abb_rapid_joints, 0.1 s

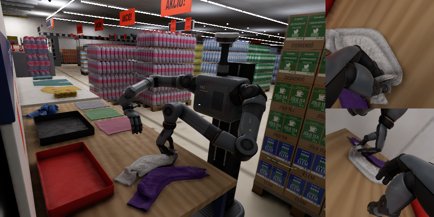R joints 28 84 -33 111 136 -52 -67, 497 -215 91, 6 34 -94, 18 92 35, 50, tips 17 13 123, 27 80 125, 6 80 125, -16 80 121. L joints 41 28 -48 117 49 -109 50, 442 17 54, -47 20 -86, -79 34 51, 1, tips 16 -35 125, 24 -52 125, 6 -53 125, -13 -48 122. Torso joints 591. Base. Camera 1026 654 537, -61 -74 -29, -78 63 4
T_ROB_R: MoveAbsJ [28.1,84.1,-33.2,111.1,135.8,-51.9,-67.3], vmax, fine, tool0;
T_ROB_R: g_MoveTo 50.1;
T_ROB_R: Set_thumb [16.6,13.4,123.3];
T_ROB_R: Set_index [26.6,79.8,124.6];
T_ROB_R: Set_middle [5.6,80.2,124.6];
T_ROB_R: Set_ring [-15.5,80.0,120.9];
T_ROB_L: MoveAbsJ [41.1,28.2,-47.8,116.7,49.3,-108.5,49.7], vmax, fine, tool0;
T_ROB_L: g_MoveTo 1.2;
T_ROB_L: Set_thumb [15.8,-34.8,124.6];
T_ROB_L: Set_index [23.9,-51.7,125.3];
T_ROB_L: Set_middle [5.6,-53.4,125.2];
T_ROB_L: Set_ring [-12.6,-47.6,121.5];
Set_torso [590.6];
Set_base [0.0,0.0,0.0];

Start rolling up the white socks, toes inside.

T_ROB_R: MoveAbsJ [28.1,84.2,-33.2,111.1,135.9,-51.9,-67.2], vmax, fine, tool0;
T_ROB_R: g_MoveTo 50.5;
T_ROB_R: Set_thumb [16.6,13.1,123.3];
T_ROB_R: Set_index [26.2,80.1,124.6];
T_ROB_R: Set_middle [5.6,80.3,124.6];
T_ROB_R: Set_ring [-15.2,80.2,120.9];
T_ROB_L: MoveAbsJ [46.9,28.1,-49.6,110.1,57.6,-108.9,50.4], vmax, fine, tool0;
T_ROB_L: g_MoveTo 0.0;
T_ROB_L: Set_thumb [19.1,-55.3,117.8];
T_ROB_L: Set_index [23.0,-39.9,120.6];
T_ROB_L: Set_middle [5.6,-47.3,122.4];
T_ROB_L: Set_ring [-12.2,-47.9,121.4];
